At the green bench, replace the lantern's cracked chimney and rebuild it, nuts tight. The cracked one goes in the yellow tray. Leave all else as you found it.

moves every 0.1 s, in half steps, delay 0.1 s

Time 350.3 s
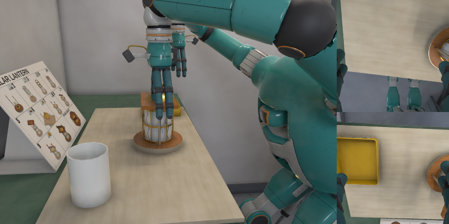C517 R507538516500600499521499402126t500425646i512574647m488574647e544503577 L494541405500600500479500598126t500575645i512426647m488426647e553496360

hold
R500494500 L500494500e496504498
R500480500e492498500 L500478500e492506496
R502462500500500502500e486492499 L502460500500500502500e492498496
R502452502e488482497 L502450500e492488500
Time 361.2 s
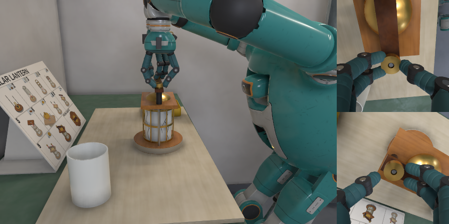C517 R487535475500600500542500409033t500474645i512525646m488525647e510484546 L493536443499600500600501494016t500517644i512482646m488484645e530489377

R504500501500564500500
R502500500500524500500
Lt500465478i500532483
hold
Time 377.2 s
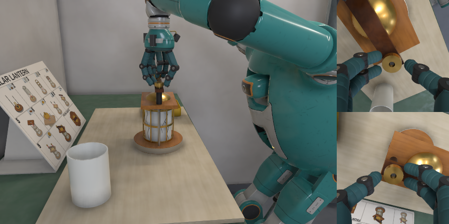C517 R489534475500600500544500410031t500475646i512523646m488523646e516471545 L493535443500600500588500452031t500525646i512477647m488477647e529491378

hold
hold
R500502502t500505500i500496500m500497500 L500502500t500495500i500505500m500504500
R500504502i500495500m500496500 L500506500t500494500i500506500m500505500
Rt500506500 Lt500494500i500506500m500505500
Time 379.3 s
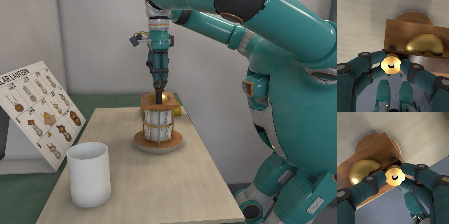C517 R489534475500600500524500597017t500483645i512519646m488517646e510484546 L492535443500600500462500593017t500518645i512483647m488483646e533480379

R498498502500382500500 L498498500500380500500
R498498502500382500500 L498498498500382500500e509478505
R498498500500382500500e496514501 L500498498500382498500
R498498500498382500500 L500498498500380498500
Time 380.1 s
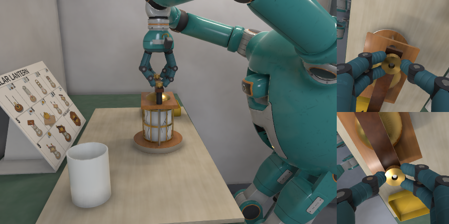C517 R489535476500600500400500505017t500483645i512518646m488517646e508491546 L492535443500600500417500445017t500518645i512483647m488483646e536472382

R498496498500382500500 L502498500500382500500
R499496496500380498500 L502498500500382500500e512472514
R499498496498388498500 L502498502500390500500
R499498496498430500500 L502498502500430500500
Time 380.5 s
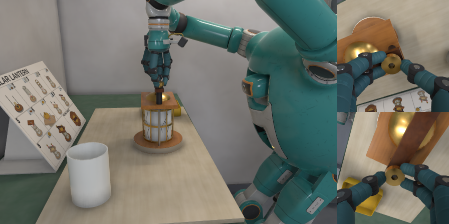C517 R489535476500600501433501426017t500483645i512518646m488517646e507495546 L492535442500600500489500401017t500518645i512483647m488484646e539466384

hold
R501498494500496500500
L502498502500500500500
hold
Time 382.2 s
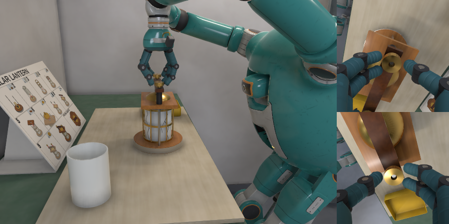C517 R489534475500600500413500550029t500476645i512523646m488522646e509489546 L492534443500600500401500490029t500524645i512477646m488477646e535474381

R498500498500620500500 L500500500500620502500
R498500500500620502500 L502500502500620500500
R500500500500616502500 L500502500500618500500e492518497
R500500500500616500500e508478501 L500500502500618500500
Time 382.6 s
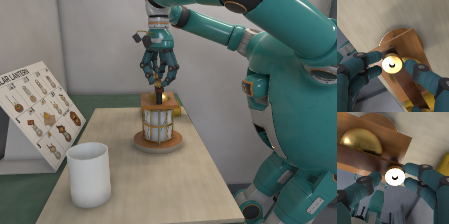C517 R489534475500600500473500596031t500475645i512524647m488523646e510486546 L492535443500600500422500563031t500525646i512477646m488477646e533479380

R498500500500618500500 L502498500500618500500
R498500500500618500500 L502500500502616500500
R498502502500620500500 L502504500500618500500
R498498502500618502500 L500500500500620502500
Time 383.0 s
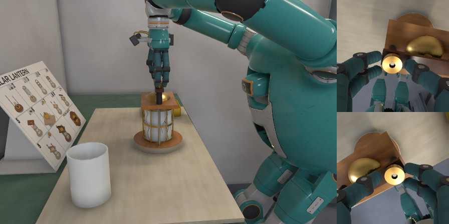C517 R488534475500600500566500575031t500475645i512524647m488523646e511482546 L493535443500600500510500600031t500525646i512477646m488477646e532483379

R500498502500618502500e510476499 L502500500500620500500
R500500500500618500500 L502500500500618500500e496514498
R500500502500620500500 L500500498500618500500
R500498502500618500500 L500498498500618500500
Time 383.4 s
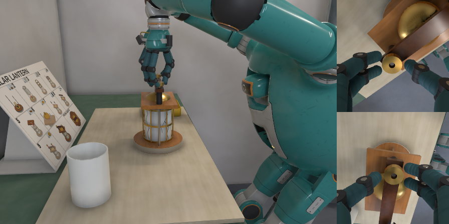C517 R488534475500600500600500508031t500475645i512524647m488523646e513477546 L493534443500600500576500564031t500525646i512477646m488477646e531486378

R502500502502618500500 L500500500500620500500
R500500502502618500500e513474496 L500500498500620500500e496514498
R500500500500618500500 L500500498500618500500
R502500500500610502500 L500500498500608500500
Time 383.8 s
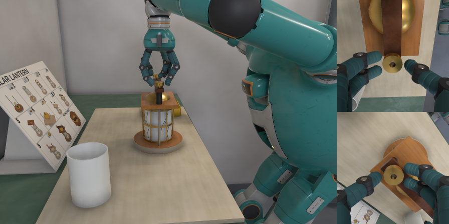C517 R488534475500600500562500421031t500475645i512524647m488523646e515473545 L493535443500600500596500472031t500525646i512477646m488477646e529490378

R502500502500570500500 L500500500500570500500
R500500502500526500500 L500500500500526500500
hold
hold
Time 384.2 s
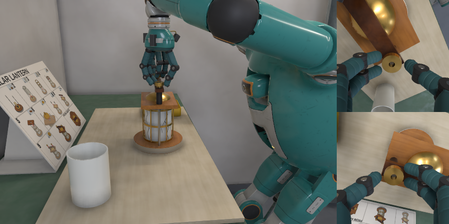C517 R488534476500600500544500410031t500475645i512524647m488523646e516471545 L493535443500600500588500452031t500525646i512477646m488477646e529492378

R500502498t500503500i500496500m500497500 L500502500t500495500i500503501m500503501
R498504500t500509500i500495500m500491500 L500504500500500500500t500494500i500504501m500504501
R498504500t500504500m500496500 Lt500494499i500504500m500504500
Rt500504500i500495500m500496500 Lt500494500i500506500m500506500
Rt500501500i500499500m500501500 Lt500498499i500502499m500501499
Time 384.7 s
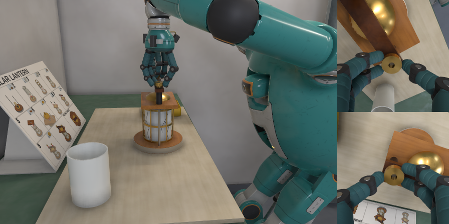C517 R488534476500600500544500410022t500480645i512519647m488518646e516471545 L493535443500600500588500452022t500520646i512480647m488481647e529492378

R500500500500492500500t500511497i500493498m500493498 L500500502500492500500t500489496i500508497m500508497
R500500500500452500500t500520491i500486494m500486495 L500500502500450500500t500480491i500516494m500515494
R498500498500408500500t500526487i500480492m500481492 L500500502500408500500t500474487i500520492m500520492e506482499
R498500498500386498500 L500498502500386500500
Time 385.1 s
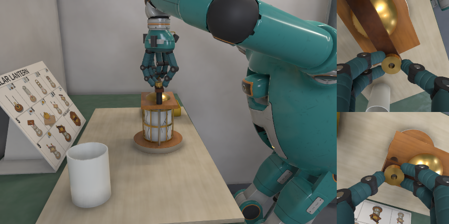C517 R488534476500600500572500431018t500482645i512518646m488516646e515474545 L493535443500600500599500485018t500518645i512483646m488483646e529490378

R500500498500382498500t500525488i500480492m500482493e492518503 L500498502500382500500t500474487
R500498498500382500500 L498498502500382500500
R500498498500380500500t500524488 L498498502500380500500
R500498498500382500500 L498498502500382500500e506482503
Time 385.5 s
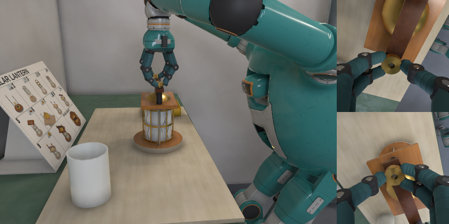C517 R488534475500600500600500501017t500483645i512518646m488516646e513478546 L493535443500600500581500559017t500518645i512483646m488483646e530487379

R500498500498382500500e494516503 L498498502500382500500
R500498500498382500500 L498498500500382500500
R498498500500382500500 L498498500500380500500
R498498500500382500500 L498498500500380500500e508478503
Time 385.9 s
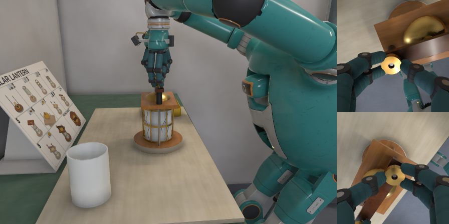C517 R489534475500600500553500585017t500483644i512518646m488517646e511482546 L493535443500600500494500600017t500518645i512483646m488483646e532483379

R498498500500384500500 L498498500500382500500
R498498500500382500500 L498498500500382500500
R498498500500380500500 L498498498500382500500
R498498500498382500500e496512501 L500498498500382500500e509476505
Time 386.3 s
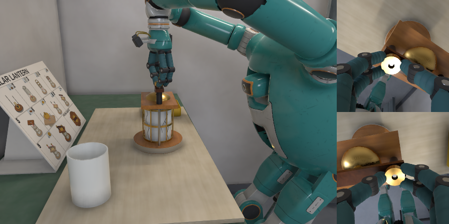C517 R489534475501600500480500598017t500483644i512518646m488517646e509486546 L492535443500600500426500568017t500518645i512483646m488483646e533479380

R498498500498382500500 L500498498500382500500
R498498498500382500500 L500498498500382500500
R498498498500382500500 L500498498500382498500
R498498498498382500500 L502498498500380498500e511474507
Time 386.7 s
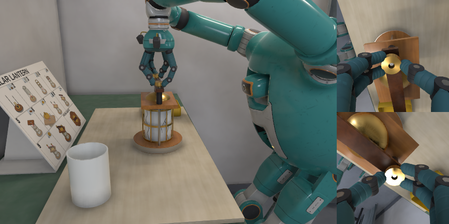C517 R489534476500600501411500547017t500483644i512518646m488517646e508490546 L492535443500600500401500486017t500518645i512483646m488483646e535475381

R499498496498382500500 L502498500500382500500
R501498496500380500500e496512498 L502498500500382500500
R501498496500382500500 L502498500500382500500
R501498496498382498500 L504498501500382500500e512472514
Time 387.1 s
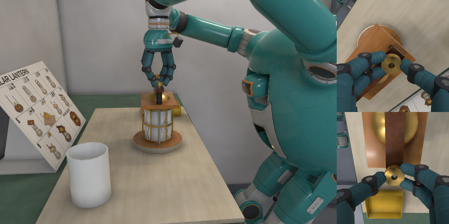C517 R489534476500600501412500452017t500483645i512518646m488516646e508493546 L492535443500600500458500409017t500518645i512483646m488483646e537469382

R501498494498388498500 L504498502500390500500
R501498494500430500500 L502498502500432500500
R503498494500474500500 L502498502500474500500
R503498494
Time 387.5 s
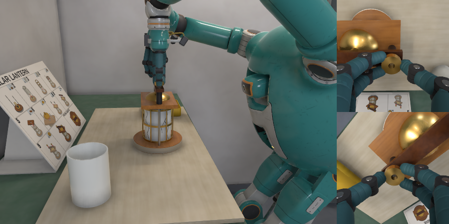C517 R488534476500600500449500414017t500482645i512518646m488516646e507495546 L492535442500600499510499400017t500518645i512483646m488483646e539466384

hold
Rt500519492i500485495m500486495 Lt500480491i500514495m500514495
R503496494t500507498i500495499m500495499 Lt500493498i500505499m500505499
Rt500499500i500501500m500501500 L502496502t500501500i500499500m500499500
R503496494t500498500i500502500m500502500 Lt500502500i500498500m500498500
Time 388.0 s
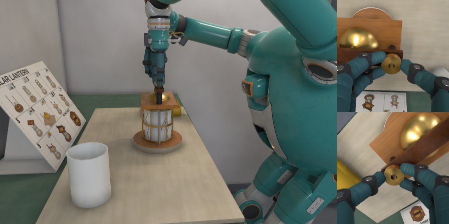C517 R488534476500600500449500414020t500480645i512518647m488517646e507495546 L493535443500600500511500401020t500519646i512482647m488482646e539466384

R502496496500508500500t500498499i500503499m500503499 L500496500502510500500t500502499i500497499m500497499
R504496497500548500500t500498499i500504500m500503500e504484501 L500496500500550500500t500502500i500496500m500497500
R502498498500594500500t500499499i500503500m500503500 L498500500500594500500t500502499i500497500m500497500
R500500498500616500500 L498502500500614500500
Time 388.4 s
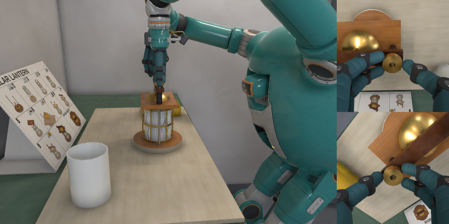C517 R489533475500600500430500429026t500478645i512521646m488520646e508493546 L493534443500600500485500401025t500522645i512479646m488480646e538468383

R500502500500618500500 L498502500500616500500
R500500500500618502500m500501500 L498500500500618500500t500501500i500499500m500499500e491520493
R500500498500618502500m500501500 L500500500500618500500m500499500
R500500498500618500500t500499500i500501500m500502500e506480501 L500498500500620502500
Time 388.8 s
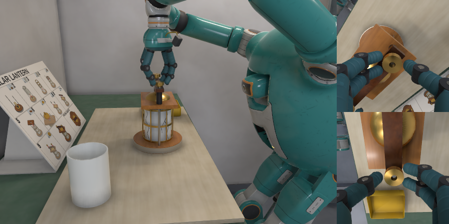C517 R489533475500600500400500509028t500477645i512522646m488521646e508490546 L492534443500600500415500448028t500524645i512478646m488478646e536473381

R500500500500618500500 L500500500500620502500i500499500m500499500
R498498500500618500500t500499501 L500500502500618500500
R498500500500620500500 L500502502500618500500
R498500500500618502500e508480501 L500500502500618500500e495516495
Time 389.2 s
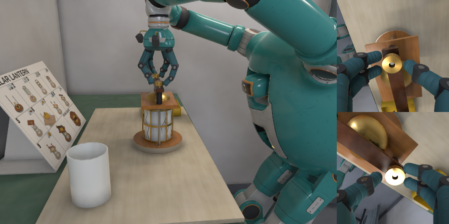C517 R488533475501600500444500583030t500476645i512523646m488523646e509487546 L492534443500600500406500534029t500524645i512477646m488477646e533478380

R500500500500618502500 L502500500500618500500
R500498500500618500500 L502498500500620500500
R500500500500618500500t500499500 L502500500500618500500
R498500500500618500500e508478499 L500500500500618500500e494516499
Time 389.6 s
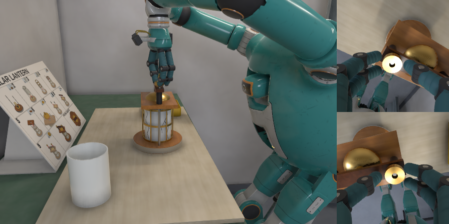C517 R488533475500600500528500596030t500476645i512523646m488523646e511483546 L493534443500600500467500594030t500524645i512477646m488477646e532482379

R498500500500618500500 L502502500500618500500
R500500502500618500500 L502500500500618500500
R500500502502618500500 L502500500502618500500e494518497
R500500502502618500500 L500500498502618500500
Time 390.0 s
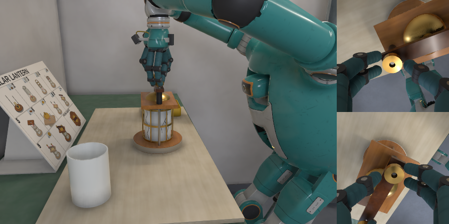C517 R488533475501600500596499530031t500475645i512523646m488523646e513479546 L493534444500600500560500580030t500524645i512477646m488477646e531486379

R500500502500618502500e510476497 L500500498500620500500
R500500502500616502500 L500500498500618500500
R500498502500618500500 L500500500500618500500e499512496
R502500500500620500500 L500502498500618500500
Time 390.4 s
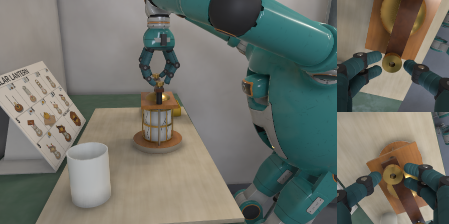C517 R488533475500600500589500455031t500475645i512523646m488523646e515474545 L493534443500600500599500514030t500524645i512477646m488477646e530489378

R502500500500610500500 L500500498500610500500
R500500500500568500500 L500500498500570500500
R500500500500526500500
hold
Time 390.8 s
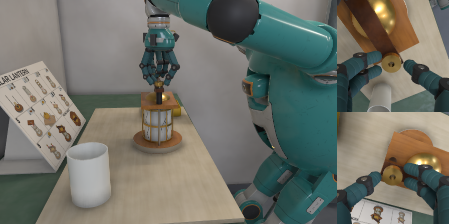C517 R488533475500600500544500410031t500475645i512523646m488523646e516471545 L493534443500600500588500452030t500524645i512477646m488477646e529492378

hold
R498502502t500504500i500497500m500497500 L500502502t500497500i500504500m500503500
R498504504t500505500i500496500m500496500 L499504504m500504500
Rt500505500 Li500504500
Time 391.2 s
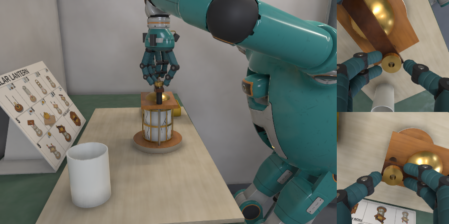C517 R488534476500600500544500410026t500478645i512521646m488521646e516472545 L493535443500600500588500452025t500522645i512479646m488479646e529492379

Rt500505500i500496500m500496500 Lt500497500i500504500m500504500
Rt500505500i500496500m500496500 Lt500501500i500504500m500504500
R500500500500492500500t500500499i500501500m500499500 L500500500500492500500i500504500m500504500
R498500500500450500500t500510496i500494498m500494498e498504500 L500500500500452500500t500496499i500503499m500503499
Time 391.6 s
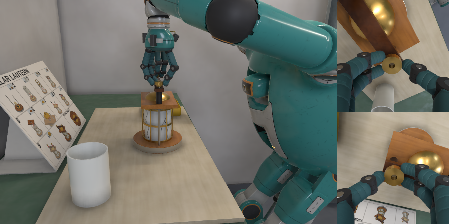C517 R488534476500600500550500413022t500480646i512520647m488519647e516472545 L493535443500600500591500458022t500522645i512483647m488482647e529492379

R498502498500406500500t500519491i500486495m500487495 L500500502500408500500t500485495i500510496m500510496
R500500498500386500500t500522490i500482493m500484494 L500500500500386500500t500476490i500516493m500517493e506482499
R500500498500382500500t500518492i500485494m500487495 L500498500500380500500i500516493m500517493
R500498498500382500500t500520491i500483494m500485495 L500498502500380500500t500477489i500517493m500519492
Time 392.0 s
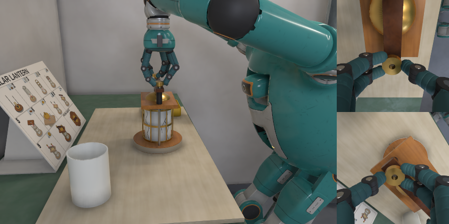C517 R487534475500600500598500479018t500483645i512518646m488517646e514475546 L493535444500600500592500539017t500518644i512484645m488483646e530489379

R500498498500382498500t500523489i500482492m500483493 L500498502500380500500e504482501
R502498500500380500500t500524488i500481492 L500496500500380500500
R502498500500380500500m500483493 L500496500500382500500e510476499
R502496500500382500500e494514499 L500496502500382500500
